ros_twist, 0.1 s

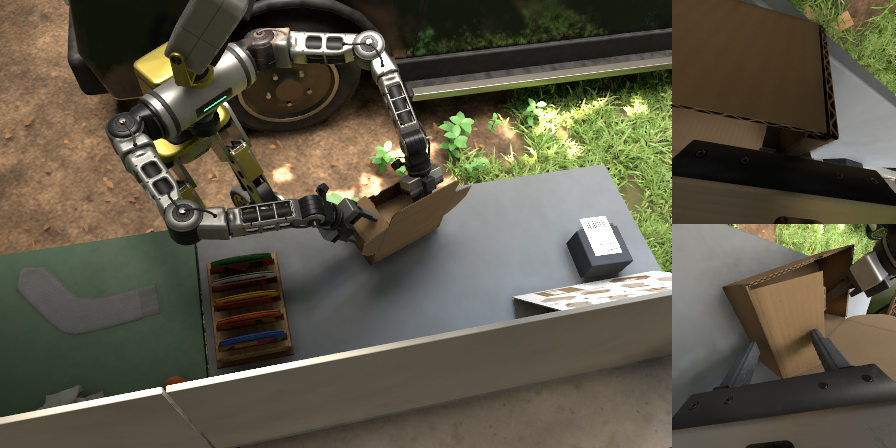R 583 77 865, 32 59 -74, 17 73 66, 73. L 655 282 807, 56 -14 -82, 24 97 0, 9. Base. Camera 993 -538 2146, -32 39 -87, 72 70 5

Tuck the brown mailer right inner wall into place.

right_twist: {linear: {x: 0.005, y: 0.011, z: -0.038}, angular: {x: -0.61, y: 0.02, z: -0.08}}
right_gripper: {position: 0.073}
left_twist: {linear: {x: 0.000, y: 0.000, z: 0.000}, angular: {x: 0.00, y: 0.00, z: 0.00}}
left_gripper: {position: 0.000}
cmd_vel: {linear: {x: 0.000, y: 0.000}, angular: {z: 0.00}}
